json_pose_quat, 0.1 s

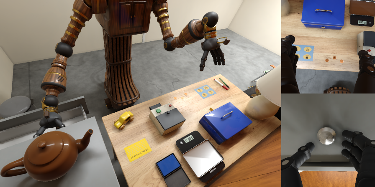R 674 -628 293, 100 -7 1, 7 100 0, 58, tips 0 -39 145, 23 37 146, 0 37 147, -23 37 146. L 696 238 496, 57 0 -82, 0 -100 0, 126, tips 0 76 145, 23 -74 147, 0 -74 147, -23 -74 147. Camera 1033 -450 916, -54 38 -75, 47 88 11
{"right": {"position": [0.674, -0.628, 0.293], "rotation": [0.709, 0.023, 0.705, -0.024], "gripper": 0.058, "thumb": [0.000, -0.039, 0.145], "index": [0.023, 0.037, 0.146], "middle": [0.000, 0.037, 0.147], "ring": [-0.023, 0.037, 0.146]}, "left": {"position": [0.696, 0.238, 0.496], "rotation": [0.001, -0.954, 0.000, -0.299], "gripper": 0.126, "thumb": [0.000, 0.076, 0.145], "index": [0.023, -0.074, 0.147], "middle": [0.000, -0.074, 0.147], "ring": [-0.023, -0.074, 0.147]}}

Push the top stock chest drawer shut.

{"right": {"position": [0.680, -0.628, 0.293], "rotation": [0.708, 0.024, 0.705, -0.024], "index": [0.023, 0.038, 0.147], "ring": [-0.023, 0.036, 0.146]}, "left": {"position": [0.696, 0.237, 0.496]}}
